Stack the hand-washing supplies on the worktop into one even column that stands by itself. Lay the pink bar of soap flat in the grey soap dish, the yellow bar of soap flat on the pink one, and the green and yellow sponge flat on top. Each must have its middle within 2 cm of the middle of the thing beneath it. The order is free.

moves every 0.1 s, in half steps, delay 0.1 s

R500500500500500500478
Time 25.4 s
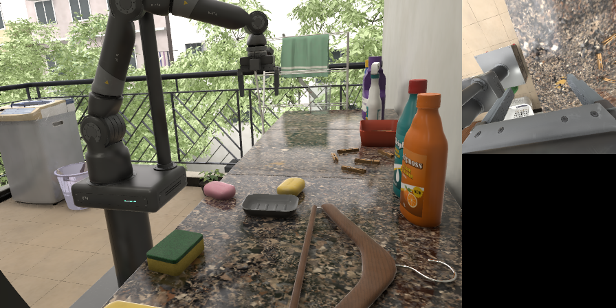C516 R523535558500600500595500470110e426455546

R495504490
R490510477500498500500
R477520453497492501500
R469528430496482500500
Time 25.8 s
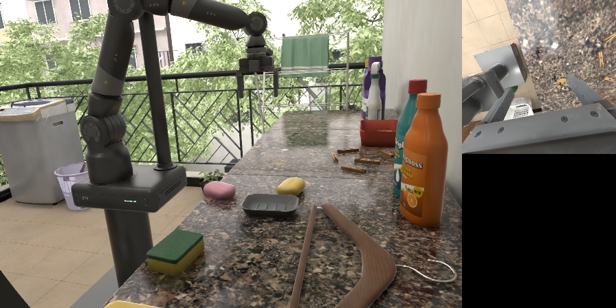C516 R521536555500600500596500471109e425455545

R460536408493470502500
R456540397493462502500
R453546392491456501500
R452544390489456500500
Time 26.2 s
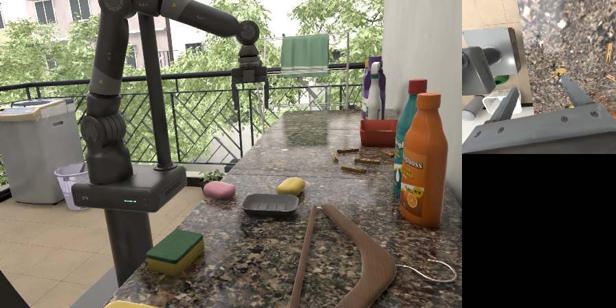C516 R513544537500600496600500492088e420453543

R452544390489456500500
R452544390489456500500
R452544390490454498500
R454546390491454496500
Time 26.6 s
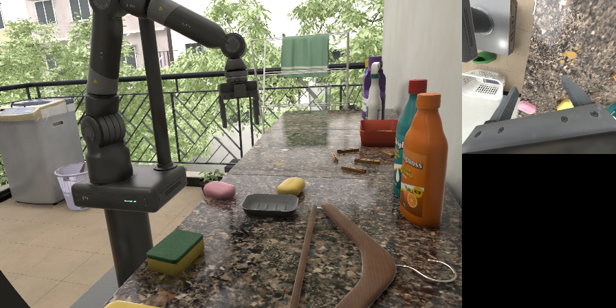C516 R504553515502599489597500523088e414452540

R453546392491456496500
R455544393489456496500
R455544393489456496500
R454544390491456495500
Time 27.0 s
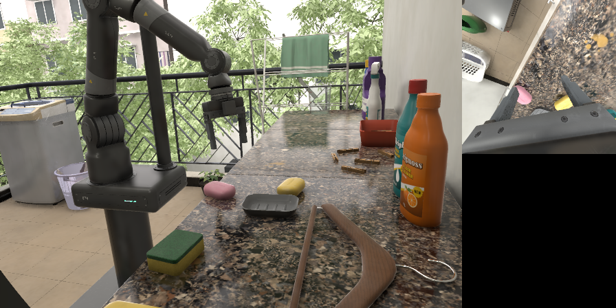C516 R495562493510598484586500552088e411452535

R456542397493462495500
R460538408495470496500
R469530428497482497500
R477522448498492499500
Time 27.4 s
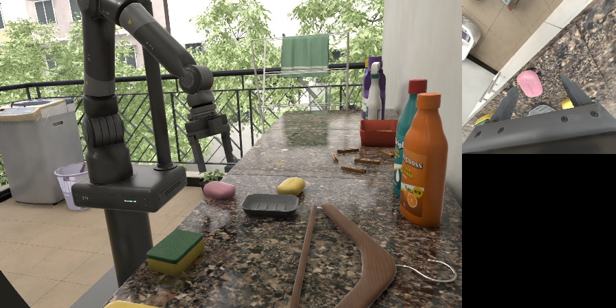C516 R486571474516597484571500571088e409453528

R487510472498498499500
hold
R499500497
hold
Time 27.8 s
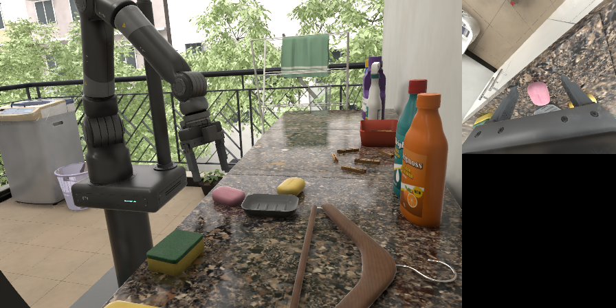C516 R484573468517597483569500572088e409454523

hold
R503498499
R509494486
R519490473
R531484452
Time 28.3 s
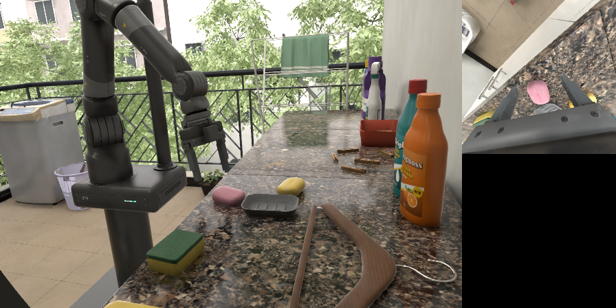C516 R485572467517597483569500572088e410455523

R542484441
R544500435
R540524445500500500486
R526542465
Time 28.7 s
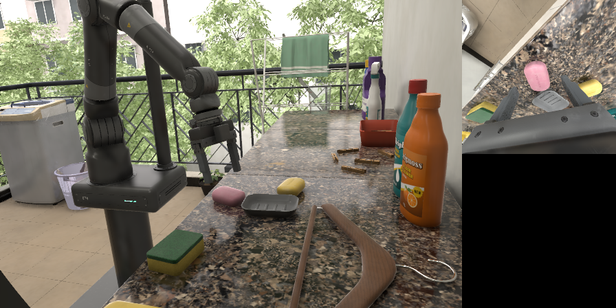C516 R493571455517597484569500572088e414458516

R515548484498500499476
R504542495
R501532496
R501516498
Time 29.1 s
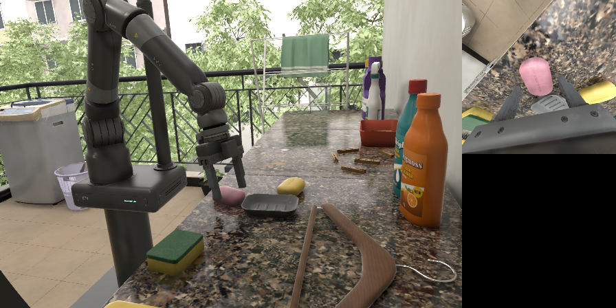C516 R496580452517597483569500572071e420463509

hold
hold
R499500502500500500485
hold
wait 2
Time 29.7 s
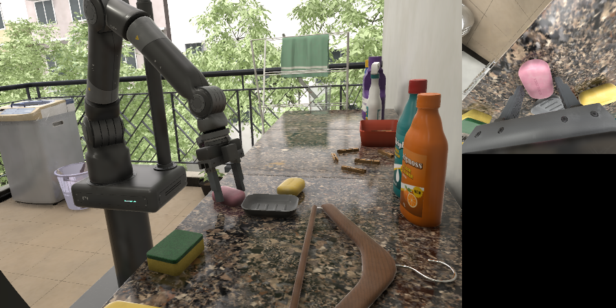C516 R496581452517597483569500572063e421464508

hold
hold
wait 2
R503486499500500500494
R504470495
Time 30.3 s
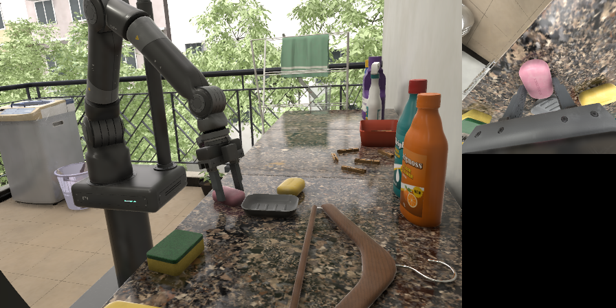C516 R496581452517597483569500572054e420464508

R512448492500496500500
R521436484500490500500
R540434473500474500500e500506489
R561446459500458500500
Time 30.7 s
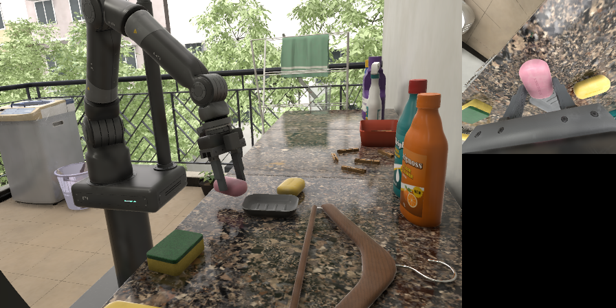C516 R498572450518597484567500574054e419463509

R576470452500448500500
R580494447500448500500
R572518451498456499500
R560534461498466499500
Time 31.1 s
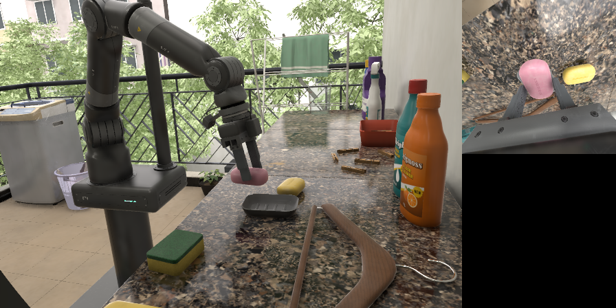C516 R510565443521597489544500590054e423470499

R537536476498482499500
R518532487
R505518498
R500510500500500500500
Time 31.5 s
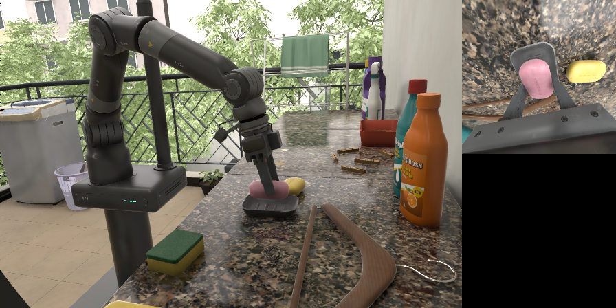C516 R520572435523597493526501597054e429479491

hold
hold
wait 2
R499502502
R497506501
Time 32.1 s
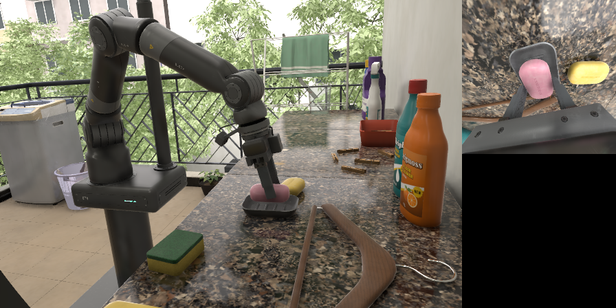C516 R520573435523597493526501597054e429480490

R497510501
R497510501
R499510502
R500510500
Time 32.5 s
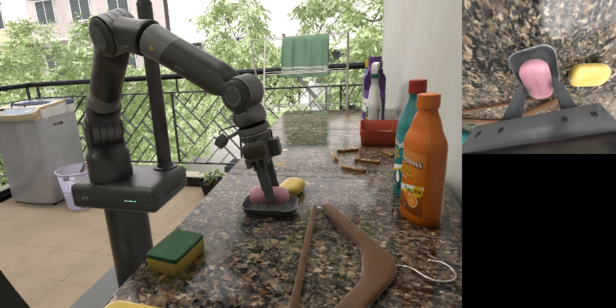C516 R520575435523597493526501597054e429480490

R500510500
R500510500
hold
R500504500
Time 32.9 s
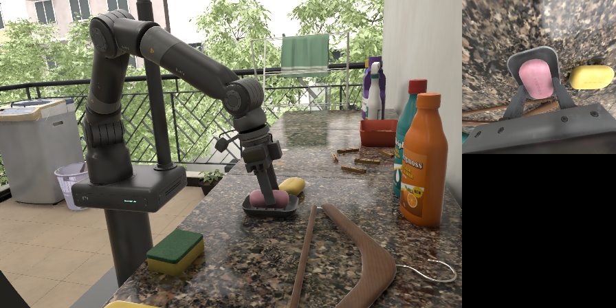C516 R520577435523597493526501597054e429481490

R500502500
R500504500
R500504500
hold
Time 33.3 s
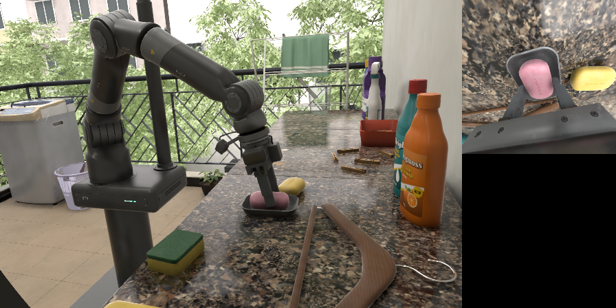C516 R520578435523597493526501597054e429481489

R499502502
R500498500
hold
hold
hold
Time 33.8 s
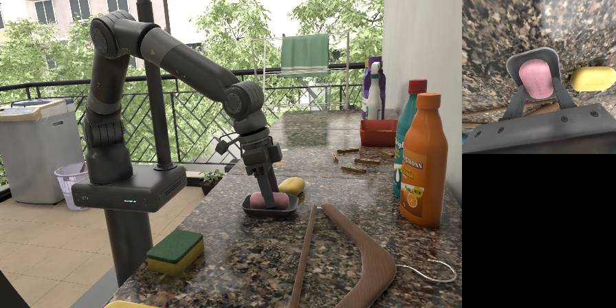C516 R520578435523597493526501597054e430481489

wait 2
R499500502500500500510
R499500502500498500505
hold
R500500500500500500500
R500500500
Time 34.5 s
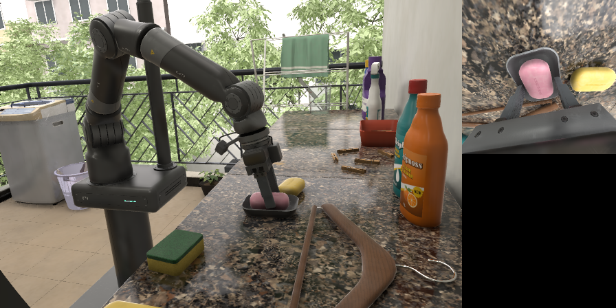C516 R520578436523597493525501597059e429481489

hold
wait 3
R500488500
R497472501500500500529
R495452502
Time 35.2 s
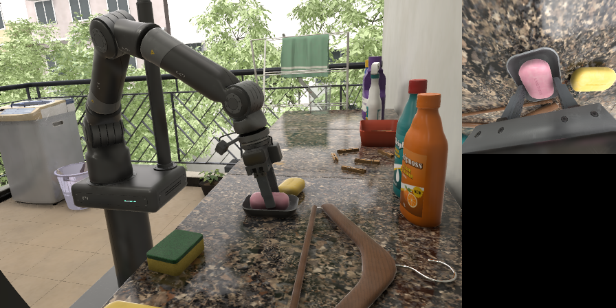C516 R520578436523597493525501597059e429481489

R496440505500498500500
R504438512500484500500
R511448521500468500500
R515468527500454500500
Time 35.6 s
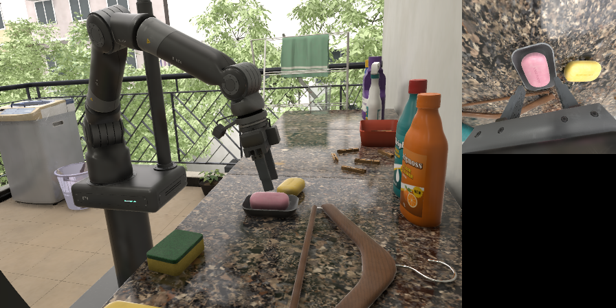C516 R520567437524597494522501598065e427477492

R516486530502446501500
R517500528502444501500
R517504528502444501500
R517508528500444500500
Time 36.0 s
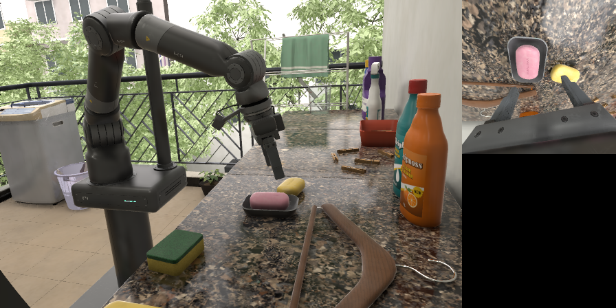C516 R523563442524597503487501599088e425479489

R518508526500444500500
R516512525500444500500
R516512525502444501500
R513514527502444501500
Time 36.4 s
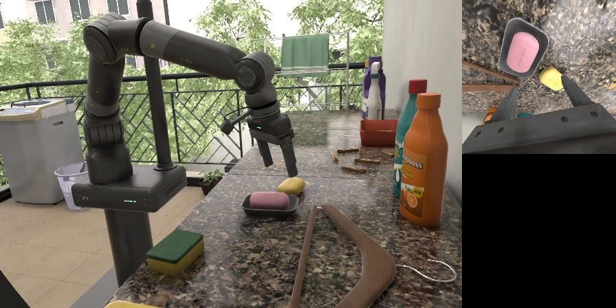C516 R526564447522597510454501589088e427484485

R514514525500444500500
R513514522500450500500
R514514520500456500500
R512514519500470500500
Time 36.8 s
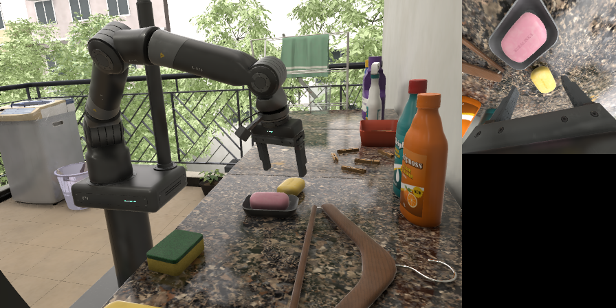C516 R529567452516597518424500565088e431490481

R512514519500484500500
R508510512500494500500
hold
R500500500
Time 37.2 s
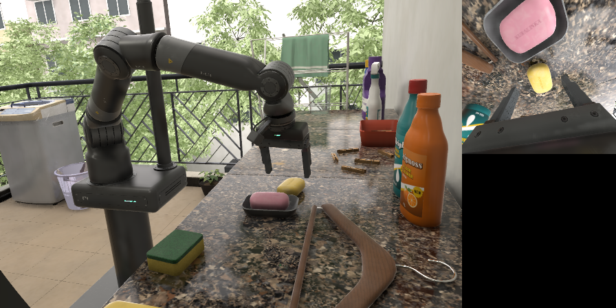C516 R531570456512597521413500549088e433493480

hold
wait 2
R504512512
R509526523500500500486
R511542528
